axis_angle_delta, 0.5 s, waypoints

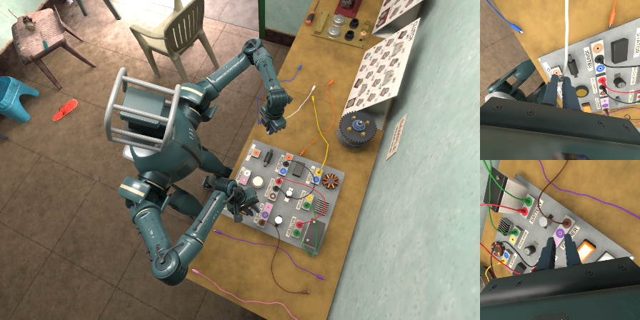R 432 -93 137, 46 -5 -89, -65 -70 -30, 18. L 370 241 177, -8 -11 -99, 82 -58 0, 10. Base. Camera 555 -267 1231, -22 30 -93, 91 39 -9

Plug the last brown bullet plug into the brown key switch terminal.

right position: 4.9 -3.4 4.8; rotation: 0.72 0.04 -0.69 22.6; gripper: 2.7
left position: -3.7 -11.6 -0.9; rotation: 0.64 -0.57 -0.51 22.2; gripper: 0.0
base: 0.0 0.0 0.0
